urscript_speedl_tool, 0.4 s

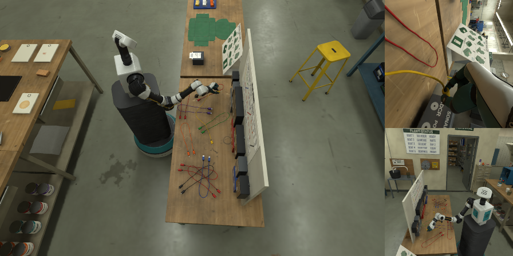R 151 1454 1127, 75 66 -2, 4 0 100, 3, tips 16 33 124, 16 58 125, 7 45 63, -10 43 56, -22 42 51. Base. Camera 1562, -4 88 47, 100 5 0

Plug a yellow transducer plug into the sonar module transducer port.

speedl(in_tool([0.007, -0.007, 0.037, 0.01, 0.00, 0.01]), a=5)
rq_move(255)
set_thumb([-0.002, -0.013, 0.011])
set_index([-0.002, 0.012, 0.010])
set_middle([0.000, 0.000, 0.000])
set_ring([0.000, 0.000, -0.002])
set_little([0.000, 0.000, 0.000])
set_base([0.000, 0.000, 0.000])
